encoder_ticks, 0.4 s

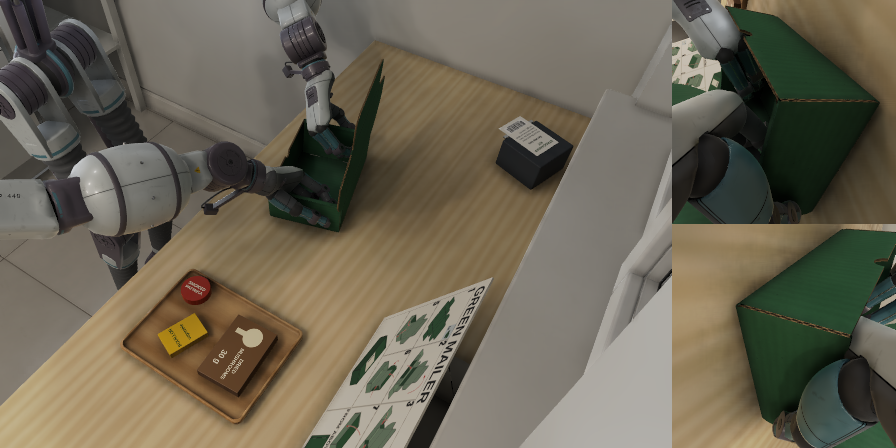R joints 52 43 -85 101 5 -27 -25, 651 -62 35, 85 -7 -52, -8 96 -26, 5, tips 18 49 153, 29 76 153, 6 73 153. L joints 40 51 -68 106 23 -28 -28, 623 161 45, 69 15 -70, -13 99 9, 21, tips 20 -38 152, 30 -79 153, 6 -78 153. Torso joints 566. Base. Camera 945 -738 928, -23 59 -78, 92 39 2
2643,2532,1079,3197,2106,1740,1763,5,18,49,153,29,76,153,6,73,153,2505,2630,1277,3256,2310,1728,1724,21,20,-38,152,30,-79,153,6,-78,153,566,0,0,2048

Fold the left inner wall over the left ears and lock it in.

2602,2527,1114,3186,2030,1756,1772,0,24,74,144,30,67,150,6,70,152,2460,2660,1314,3219,2346,1931,1757,1,23,-49,150,30,-68,151,6,-76,153,564,0,0,2048
